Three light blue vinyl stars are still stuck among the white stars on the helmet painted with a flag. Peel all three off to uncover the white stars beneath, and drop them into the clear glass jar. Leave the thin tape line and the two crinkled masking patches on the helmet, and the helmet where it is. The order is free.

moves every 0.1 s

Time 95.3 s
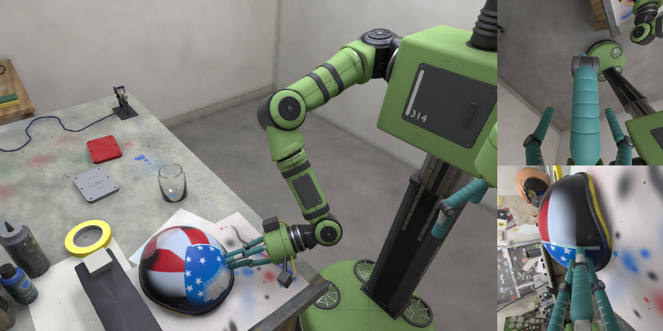C539 R490658367407535488524581553017e517584410 L573577321500600500440500580102e634542295

hold
hold
hold
hold
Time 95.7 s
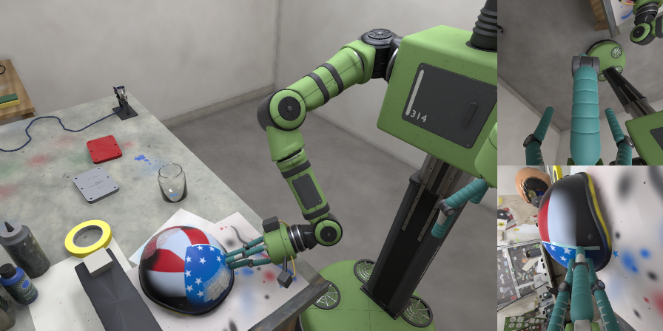C539 R490658367407535488524581553017e517584410 L573577321500600500440500580102e634542295

hold
hold
hold
hold
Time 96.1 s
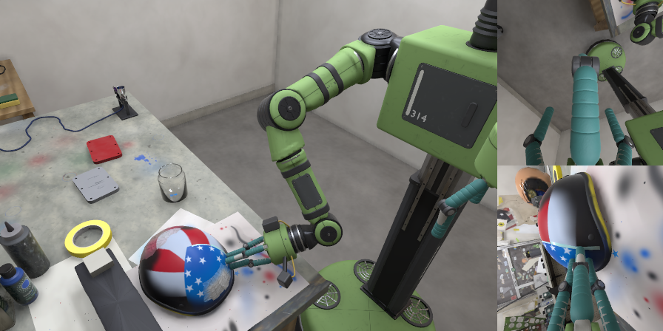C539 R490658367407535488524581553017e517584410 L573577321500600500440500580102e634542295

hold
hold
hold
hold
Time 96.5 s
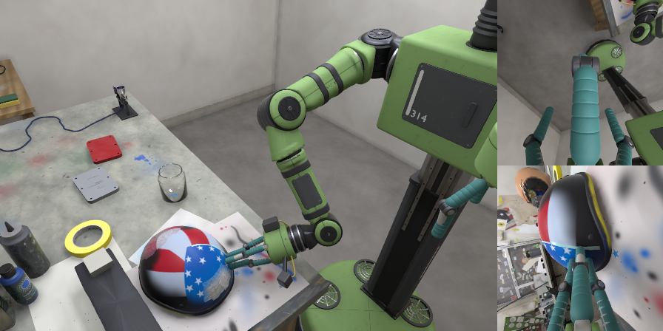C539 R490658367407535488524581553017e517584410 L573577321500600500440500580102e634542295

hold
hold
hold
hold
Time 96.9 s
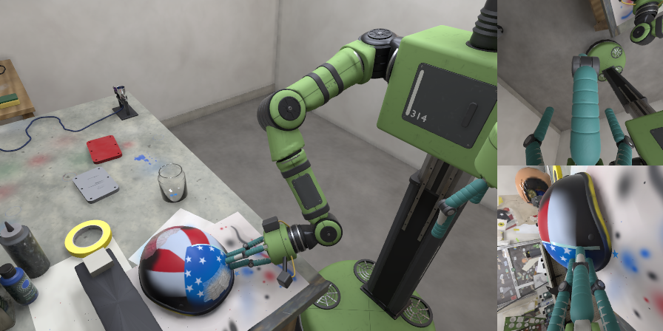C539 R490658367407535488524581553017e517584410 L573577321500600500440500580102e634542295

hold
hold
hold
hold
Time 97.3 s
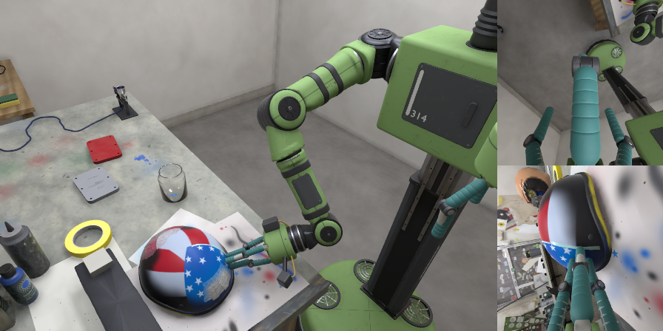C539 R490658367407535488524581553017e517584410 L573577321500600500440500580102e634542295

hold
hold
hold
hold
